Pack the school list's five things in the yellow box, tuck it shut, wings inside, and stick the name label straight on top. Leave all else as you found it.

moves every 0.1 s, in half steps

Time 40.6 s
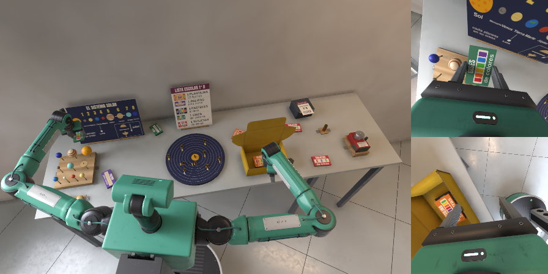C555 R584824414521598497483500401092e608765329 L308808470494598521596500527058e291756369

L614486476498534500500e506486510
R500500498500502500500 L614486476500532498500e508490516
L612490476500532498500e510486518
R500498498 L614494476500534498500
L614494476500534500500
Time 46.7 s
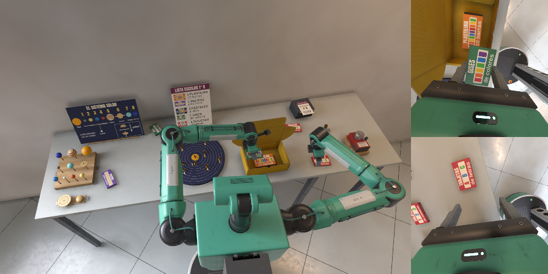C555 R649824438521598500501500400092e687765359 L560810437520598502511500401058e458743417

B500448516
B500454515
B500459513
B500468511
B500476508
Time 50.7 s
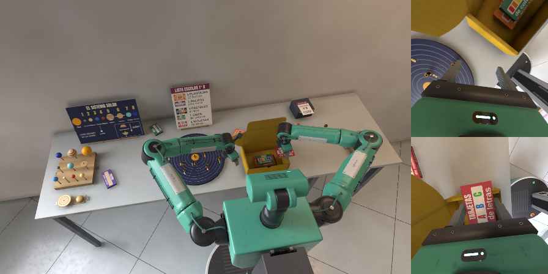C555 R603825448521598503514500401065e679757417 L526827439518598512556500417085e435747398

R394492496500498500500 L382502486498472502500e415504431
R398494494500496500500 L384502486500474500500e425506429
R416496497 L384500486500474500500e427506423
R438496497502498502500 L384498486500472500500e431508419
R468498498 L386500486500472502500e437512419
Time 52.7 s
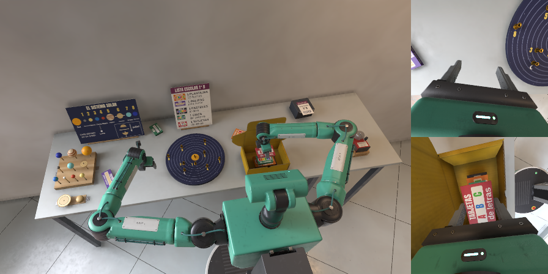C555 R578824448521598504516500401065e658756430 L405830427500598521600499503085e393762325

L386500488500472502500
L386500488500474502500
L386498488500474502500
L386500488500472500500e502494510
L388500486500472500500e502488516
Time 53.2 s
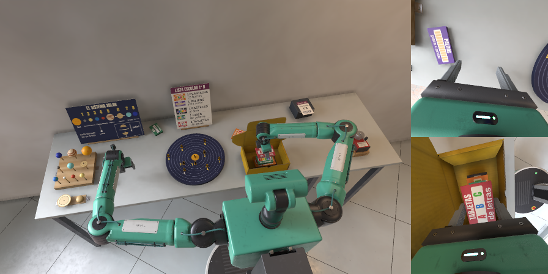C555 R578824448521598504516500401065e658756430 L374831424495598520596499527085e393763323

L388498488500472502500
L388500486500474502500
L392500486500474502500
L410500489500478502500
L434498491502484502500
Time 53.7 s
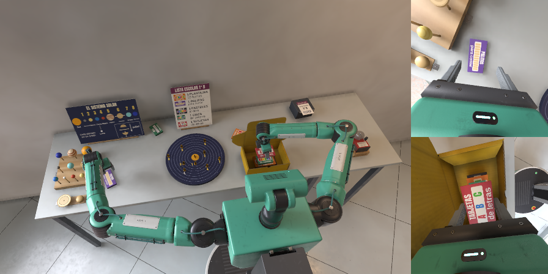C555 R578824448521598504516500401065e658756430 L346832421491598518587499549085e393762329

L468496496502490502500
L490496496
hold
hold
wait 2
L504496500
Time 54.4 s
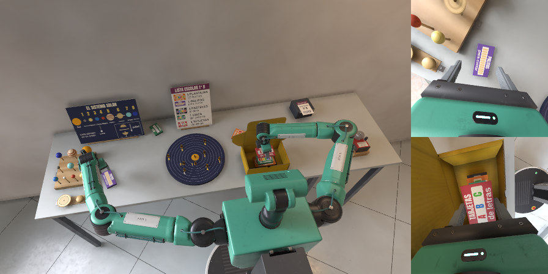C555 R578824448521598504516500401065e658756430 L341832420489598518585500553085e394762331

L506496500
hold
hold
hold
R502520498 L506518500500502500500
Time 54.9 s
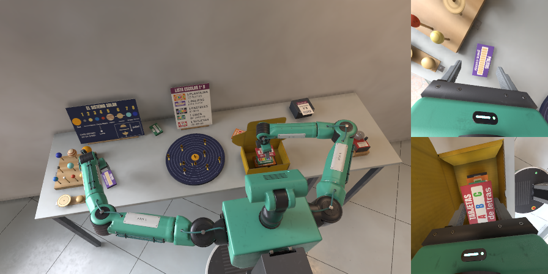C555 R578825448521598504516500401065e658756430 L342832421489598518585500553085e394762331

R502544500 L512544502
R504562502 L516564506500502500500e504506524
R504566502 L518572508
R504558500500498500500 L514564506500502500500
R502546498 L508554500
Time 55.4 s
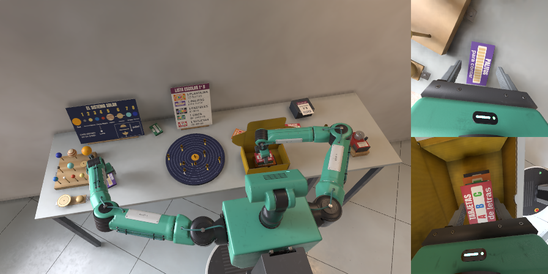C555 R579840448521598503517500401065e657764431 L345849422490598518586500551085e394764335

R502536498 L504540498
R502530498 L504532498
R502518498 L504518498
hold
hold
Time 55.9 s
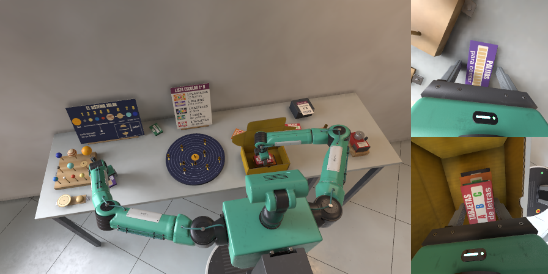C555 R579845448521598504517500401065e656767432 L345854422489598518586500551085e394767337

R502504500500500500514 L502504498500500498470
hold
hold
hold
R502492498 L508500502
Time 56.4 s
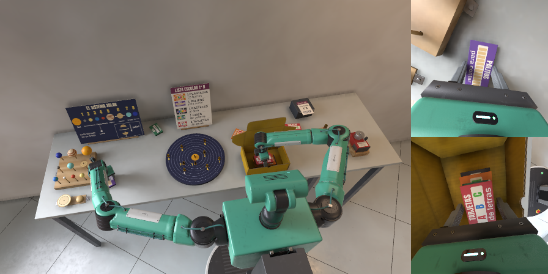C555 R579846448521598504517500401079e656767432 L345854422489598518586500551057e394767337

R502466496 L512474502500502500497
R502434494 L518444502500504500500
R508406490 L546426501502512500500
R518394488e520444486 L580430501502522500500
R544400491e542448475 L602448504500530500500e498486468
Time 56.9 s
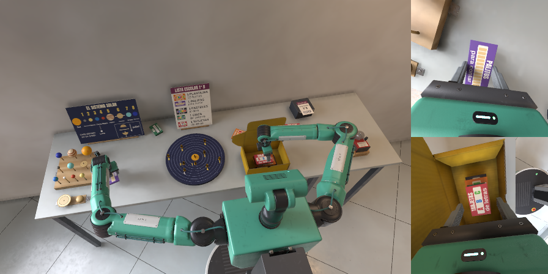C555 R581826447521598504517500401079e660758429 L356841423491598519591500541057e393764330

R570410495e561456461 L612462508500532500500
R584420497 L616470508500532500500
R584422497 L616472506500532500500
R584418497 L614472506500534498500
R582420495 L614472506500534498500
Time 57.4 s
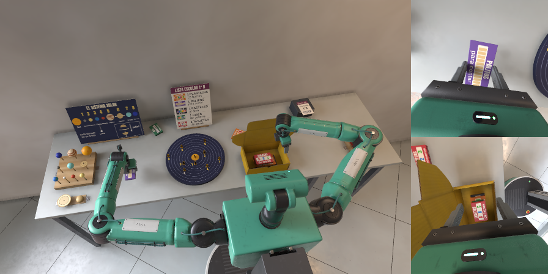C555 R602804446521598504517500401079e678750417 L386834426498598521599500512057e393763323

R568436497 L614472506500532500500
R550454499 L614472508498532500500e502488518
R528474498 L614472508498534500500e502484522
L616472508500534498500e504482530
R502498498 L614474506500532498500e504480530
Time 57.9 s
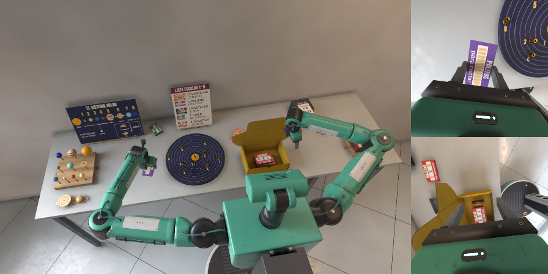C555 R610796446521598503517500401079e685748409 L415828428504598520599500483057e393761326

L612474506500532500500
L614472506500532500500
L614472506500532498500
L616472506500532498500
L614472504500532500500e515470560
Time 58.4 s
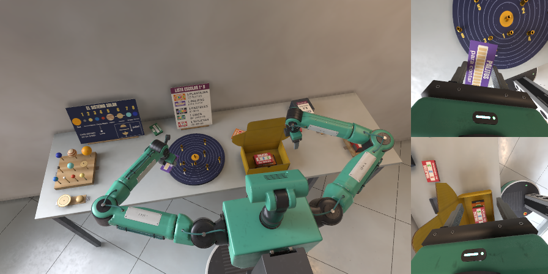C555 R610796446521598503517500401079e685748409 L445821430509598518589500455057e395756338

L612472504500534500500e521464566
L612472506500534500500
L614472506500532498500
L612472504500532498500
L614474504500532500500e539468579
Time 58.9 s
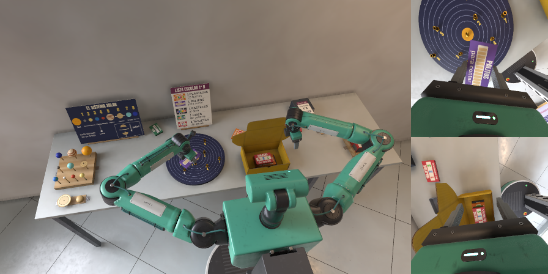C555 R610796446521598503517500401079e685748409 L474814432514598515572500431057e402748356

L612474504500532500500e547466581
L612472504500532500500e549470579
L614472504500534498500e555474579
L612472504500534498500e561476579
L610472506500532498500e567476577
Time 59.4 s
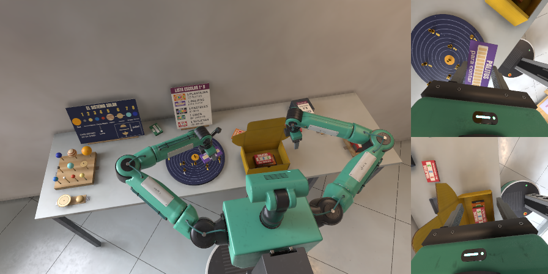C555 R611796446521598503517500401079e685748409 L503807434518598510549500413057e415740376

L612472504500532500500e571478575
L612472504502532500500e575484571
L614472502502532498500e579484567
L606474502500530498500
L586478501500526500500
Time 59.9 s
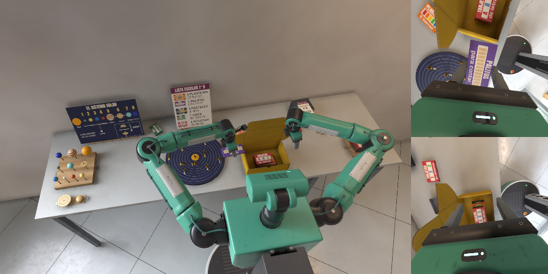C555 R611796446521598503517500401079e685747409 L532801436520598504522500402057e435734394

L562484501500520500500
L532490500
hold
hold
hold
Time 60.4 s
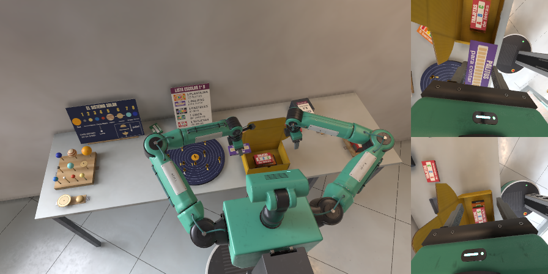C555 R611796446521598503517500401079e685747409 L538799437520598503516500401057e442734399

hold
hold
hold
L494500496
hold
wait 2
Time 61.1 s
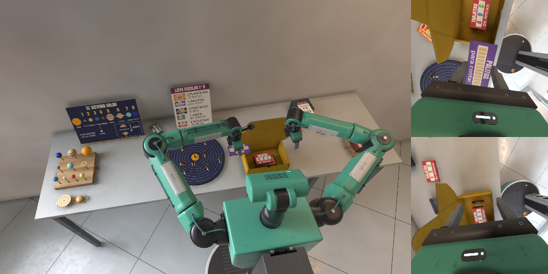C555 R611796446521598503517500401079e685747409 L537799437520598503516500401057e441734399

R498498498 L500498498
B496495500
B489485500
B480473501
B473463501
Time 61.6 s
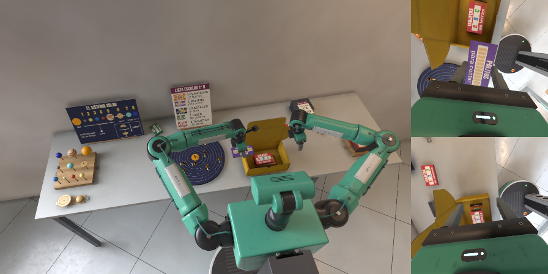C555 R617796442521598503517500401079e691747406 L544799433521598503516499401057e447734396

B467455501
B464451501
B462449501
B463451501
B466454501
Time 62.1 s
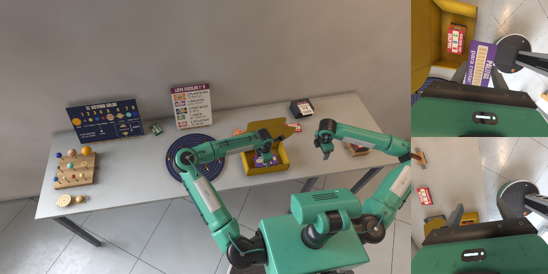C555 R647796428521598504517500401079e719747393 L573799418520598503517500401057e475734381

B471460501
B478469501
B486481500
L490500502500502498500
L490500500
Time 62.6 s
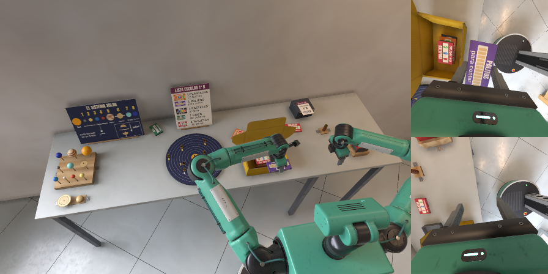C555 R659796422521598504517500402079e733747386 L586799412521598503516500401057e490735373

hold
hold
hold
hold
hold
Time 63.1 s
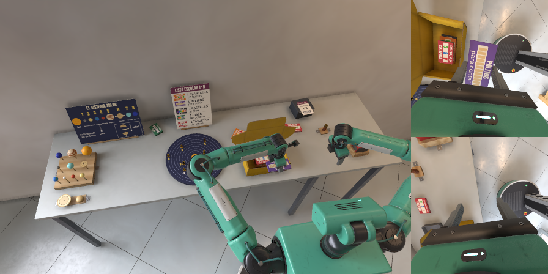C555 R659796422521598504517500402079e734747385 L586799411521598503516500401057e490735373

hold
hold
hold
R496498500500500500460 L498500500
R482498518500500504460 L496514520
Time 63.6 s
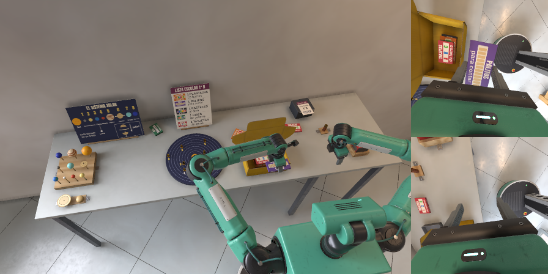C555 R658796422521598503517500402069e733747386 L585800412521598503516500401057e489735373

R465496541500500510460 L491532544
R449496565498502514471 L487548568500502500500
R439498577498502516500 L483556580e520544526
R433498581498502516500 L483558584e524542526
R435496579498500518500 L485556582e528542526
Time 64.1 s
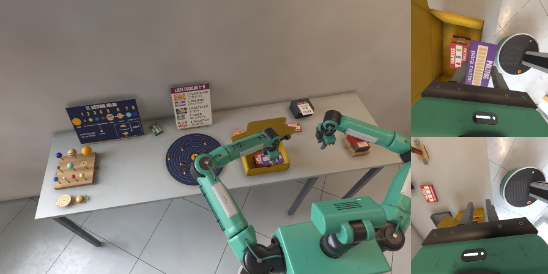C555 R644796441508600501516499401030e723748395 L582813431521598502515499401057e493744379

R435494579498500518500 L485556582502502500500e530546526
R435494581500502518500 L485560580e532550526
R435496581500502518500 L487572566e534554527
R435496581500502518500 L491580546e528552520
R435494581500502518500 L496574524
